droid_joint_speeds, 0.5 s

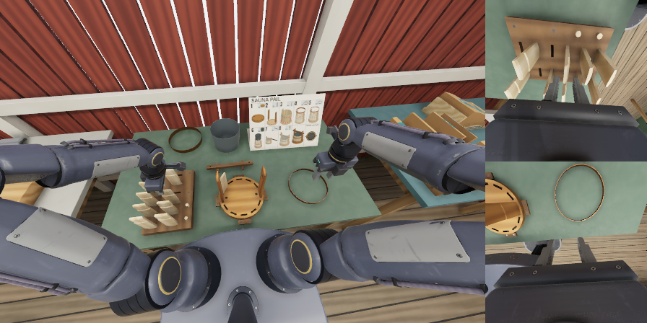R joints 0 -6 -15 122 -24 61 -4, 297 -336 260, 0 0 -100, 0 -100 0, 45. L joints 3 17 5 122 -45 52 -56, 363 272 187, 0 21 -98, -100 0 0, 26. Torso joints 528. Base. Camera 43 -9 771, 57 -7 -82, -13 -99 0

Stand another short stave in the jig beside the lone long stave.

[0.00, 0.00, 0.00, 0.00, 0.00, 0.00, 0.00, 0.59, 0.02, 0.08, -0.03, 0.02, -0.06, -0.10, 0.05, 0.76, 0.000, 0.000, 0.000, 0.000]
